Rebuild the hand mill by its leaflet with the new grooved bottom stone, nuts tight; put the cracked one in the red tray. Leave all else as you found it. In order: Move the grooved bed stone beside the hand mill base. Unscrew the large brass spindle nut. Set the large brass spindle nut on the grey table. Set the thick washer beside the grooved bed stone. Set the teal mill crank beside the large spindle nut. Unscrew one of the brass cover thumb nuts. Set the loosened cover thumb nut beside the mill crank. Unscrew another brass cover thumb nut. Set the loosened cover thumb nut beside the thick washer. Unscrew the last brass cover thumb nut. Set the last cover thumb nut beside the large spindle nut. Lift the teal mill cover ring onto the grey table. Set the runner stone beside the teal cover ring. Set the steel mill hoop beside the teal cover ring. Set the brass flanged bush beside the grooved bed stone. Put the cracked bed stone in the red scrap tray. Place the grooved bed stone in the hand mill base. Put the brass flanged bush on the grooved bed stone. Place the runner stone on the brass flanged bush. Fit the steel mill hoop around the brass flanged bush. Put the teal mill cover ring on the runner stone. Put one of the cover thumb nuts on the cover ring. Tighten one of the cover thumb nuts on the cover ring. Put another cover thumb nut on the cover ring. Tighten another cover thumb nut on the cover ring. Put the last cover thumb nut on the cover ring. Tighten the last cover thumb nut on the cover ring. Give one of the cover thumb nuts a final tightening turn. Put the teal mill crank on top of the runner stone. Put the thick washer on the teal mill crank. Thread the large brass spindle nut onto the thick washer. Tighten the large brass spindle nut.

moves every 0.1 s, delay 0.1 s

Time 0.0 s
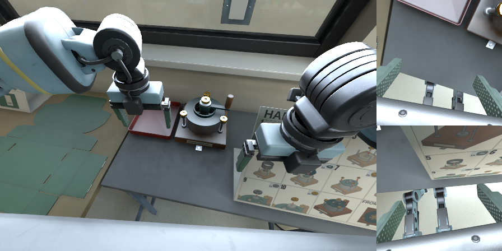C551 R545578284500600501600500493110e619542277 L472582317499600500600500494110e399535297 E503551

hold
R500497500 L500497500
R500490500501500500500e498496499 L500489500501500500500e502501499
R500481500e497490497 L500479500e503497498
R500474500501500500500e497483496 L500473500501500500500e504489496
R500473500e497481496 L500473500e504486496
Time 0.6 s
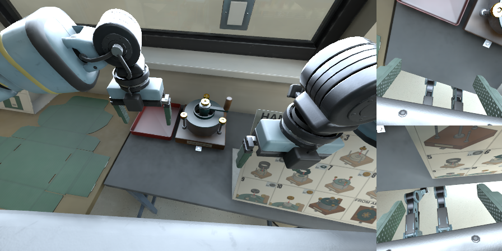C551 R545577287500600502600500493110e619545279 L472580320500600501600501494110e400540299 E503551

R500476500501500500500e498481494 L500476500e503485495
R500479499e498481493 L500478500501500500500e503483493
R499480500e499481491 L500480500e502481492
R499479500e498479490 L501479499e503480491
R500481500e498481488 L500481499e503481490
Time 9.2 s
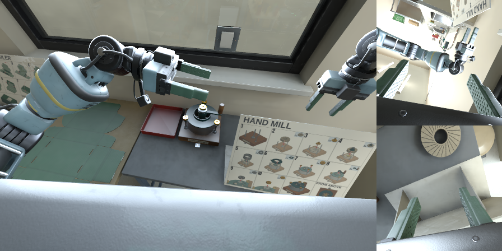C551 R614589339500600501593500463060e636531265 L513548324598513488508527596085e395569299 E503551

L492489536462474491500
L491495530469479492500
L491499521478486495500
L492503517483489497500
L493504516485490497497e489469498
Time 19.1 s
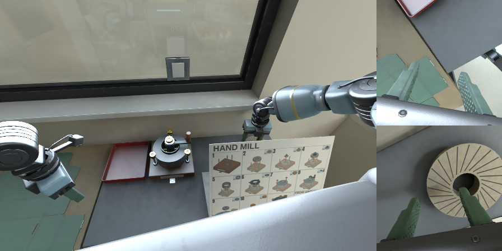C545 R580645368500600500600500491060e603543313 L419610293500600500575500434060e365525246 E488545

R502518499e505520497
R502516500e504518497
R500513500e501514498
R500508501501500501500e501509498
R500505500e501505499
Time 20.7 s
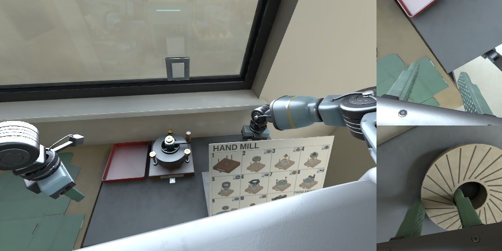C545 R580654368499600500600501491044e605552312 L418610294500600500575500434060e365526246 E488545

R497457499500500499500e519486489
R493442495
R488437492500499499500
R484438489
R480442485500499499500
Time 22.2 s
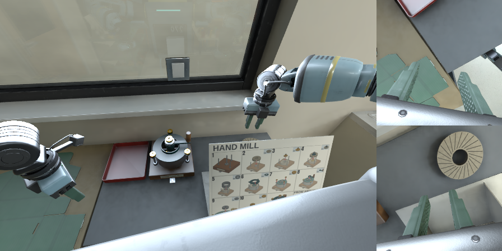C545 R569612360500600500600500491038e616535304 L418611294500600500575500434060e366526247 E488545

R509550512500508500511
R510555512500509500500
R509553512500508500504e484524512
R507544509500506499500
R504531506501504499500
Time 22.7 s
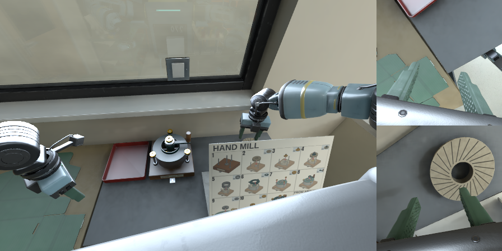C545 R574639366500600499597500476060e608547310 L418611294500600500575500434060e365526247 E488545

R502517502
hold
hold
hold
L500501500
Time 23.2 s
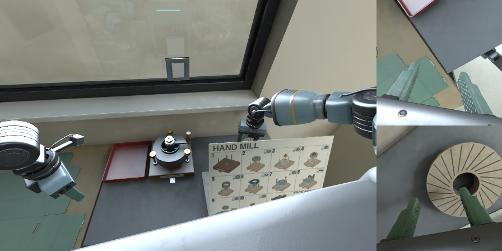C545 R574645367501600500597499474060e607550311 L418611294500600500575500434060e366526247 E488545

Re498497501
Re495491503
Re492487505
Re491487506
Re491487505
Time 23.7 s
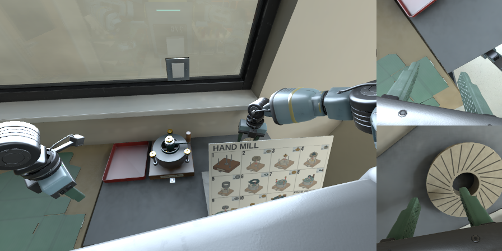C545 R574645367500600500597500474060e604545312 L418611294500600500575500434060e366526247 E488545

R501500500e490487505
R501499501500501500500e492490504
Re496496502
hold
hold
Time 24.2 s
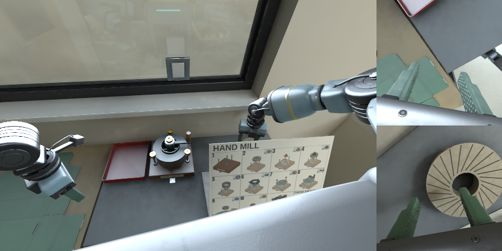C545 R574645367500600500596500473060e601541314 L418611294500600500575500434060e366526247 E488545

R501508499
R501515499500500501500e503516499
R501518500e505521498
R502516501e503520498
R500513500e501515499
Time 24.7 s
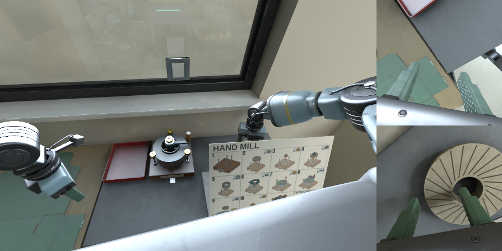C545 R575652367500600500596500473060e602549313 L418611294500600500575500434060e365526247 E488545

R499508500e501510499
R500506499
hold
R500500500
hold
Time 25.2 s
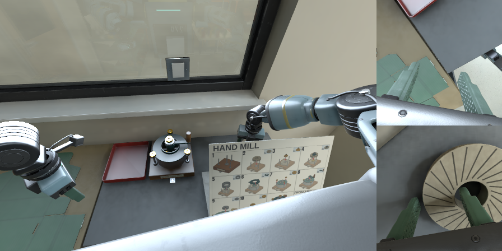C545 R575654367500600500596500473060e603552313 L418611294500600500575500434060e365526247 E488545

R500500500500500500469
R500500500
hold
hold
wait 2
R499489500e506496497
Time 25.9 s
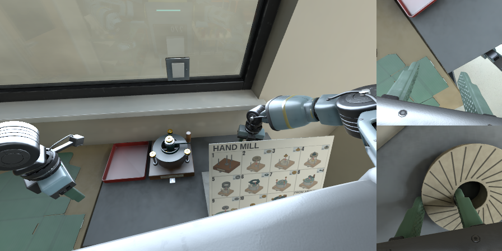C545 R575654367500600500596500473045e603552313 L418611294500600500575500434060e365526247 E488545

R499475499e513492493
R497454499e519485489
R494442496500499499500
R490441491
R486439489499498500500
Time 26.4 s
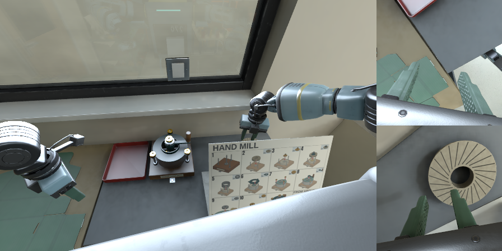C545 R572631366500600501597501474029e611542308 L418611294500600500575500434060e366526247 E488545

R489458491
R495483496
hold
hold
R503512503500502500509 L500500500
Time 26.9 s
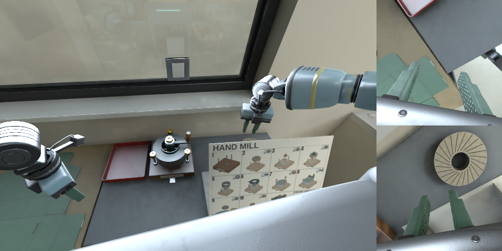C545 R569620363499600500597501475029e613538306 L418611294500600500575500434060e366526247 E488545

R506526506500504500525
R509543508500505500500
R510550511500506499509
R509546509500505499500
R505533506501503500500
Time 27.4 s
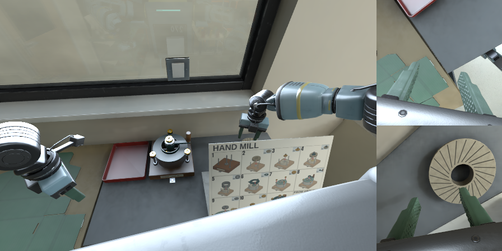C545 R574641368500600499594499467060e608548310 L418611294500600500575500434060e365526247 E488545

R502518503
hold
hold
hold
Re498496502
Re495491504
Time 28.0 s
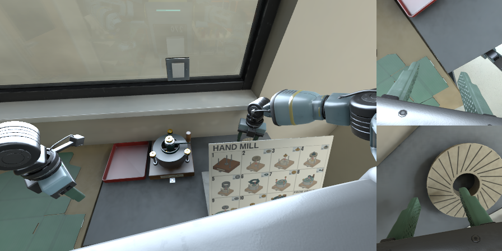C545 R574645368500600500594500465060e607551311 L418611294500600500575500434060e366526247 E488545

Re492488505
Re491487505
R501500500e490487506
R501501499499501500500e490488506
Re489488505
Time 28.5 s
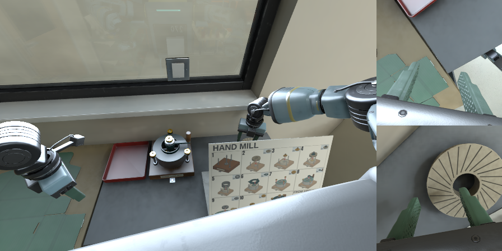C545 R574645369500600500594500465060e602544314 L418611294500600500575500434060e366526247 E488545

R500499500e490489504
Re494493502
R501501499
hold
hold
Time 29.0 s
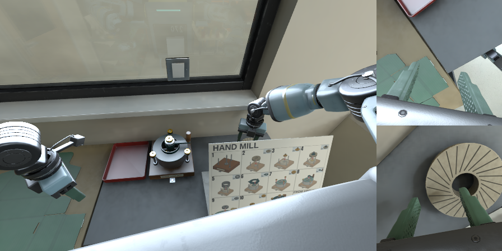C545 R574645369500600500594500465060e599541315 L418611294500600500575500434060e366526247 E488545

R500502500
R500509500e501509500
R501516499e503517500
R501519499e503520499
R500517500e502519499
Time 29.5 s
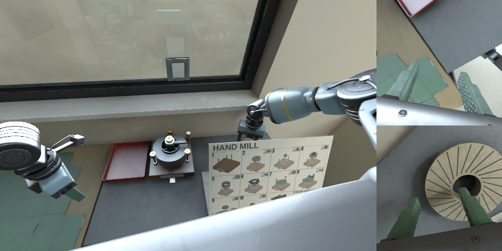C545 R575650368500600499594500465060e600547315 L418611294500600500575500434060e366526247 E488545

R499514500e501516499
R500512500e500512499
R500506500
hold
hold
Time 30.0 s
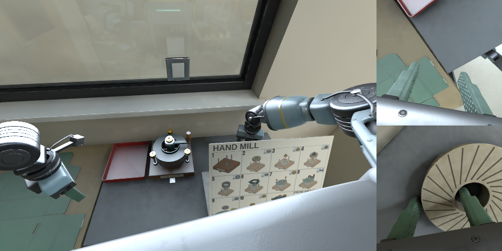C545 R575655368500600500594500465060e600552314 L418611294500600500575500434060e366526247 E488545

R500501500500500500470
hold
hold
hold
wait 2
R500496500
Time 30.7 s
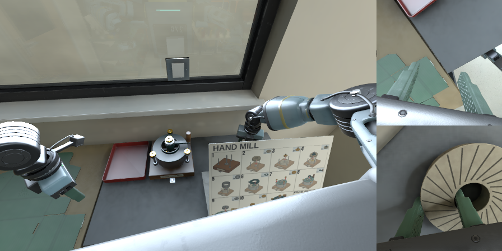C545 R575656368500600500594500465045e600552314 L418611294500600500575500434060e366526247 E488545

R500493500e505498498
R500489501e506498497
R500489500e505498497
R499490500
hold
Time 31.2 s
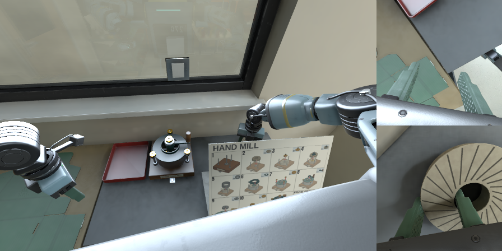C545 R575652368499600500594501465045e603552313 L418611294500600500575500434060e365526247 E488545

hold
hold
R500487499500500498500e505496498
R499473499e512492494
R496455498500499499500e518486490
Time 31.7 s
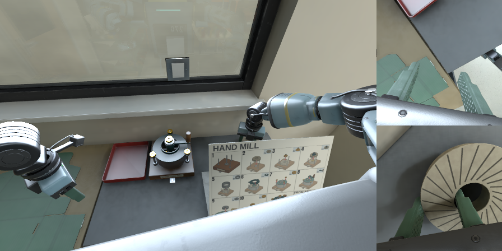C545 R575647368500600500594500465045e606550311 L418611294500600500575500434060e365526247 E488545

R494444495
R489438492499499499500
R485437488499498499500
R480438485499497499500
R478441482499496499500e504473493
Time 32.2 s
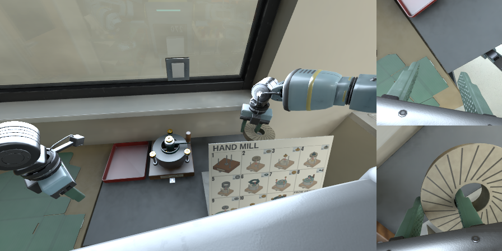C545 R568616363500600500595500468045e613537306 L418611294500600500575500434060e365526247 E488545

R474443480499496499500e501472494
R471445477499496499500e498474496
R467448474499496499500e495476498
R464450473500495499500e492476499
R462454471499494499500e487475501
